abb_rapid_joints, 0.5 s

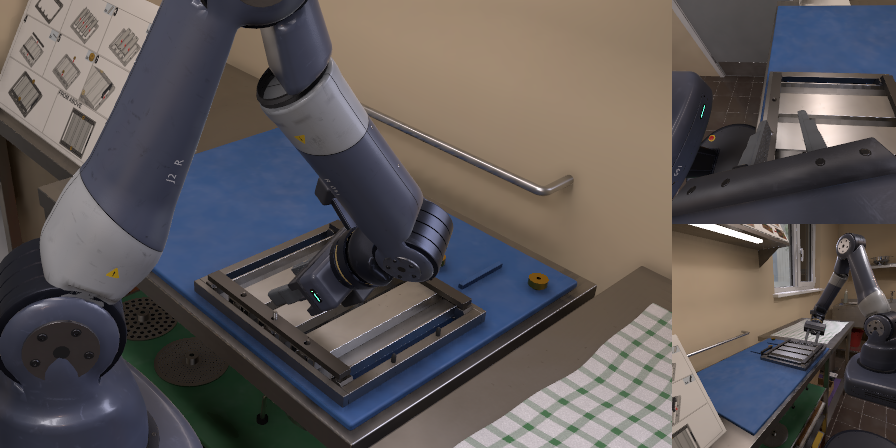R joints 25 34 110 45 72 17, 365 26 92, -6 77 -64, 95 24 20, 39. Torso joints 522. Base. Camera -200 -623 694, 60 61 -51, 73 -68 5
MoveAbsJ [24.6,34.0,110.4,44.8,72.5,17.3], vmax, fine, tool0;
g_MoveTo 39.0;
Set_torso [521.5];
Set_base [0.0,0.0,0.0];

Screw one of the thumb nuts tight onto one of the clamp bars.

MoveAbsJ [16.3,34.8,98.8,35.4,71.6,-5.3], vmax, fine, tool0;
g_MoveTo 45.8;
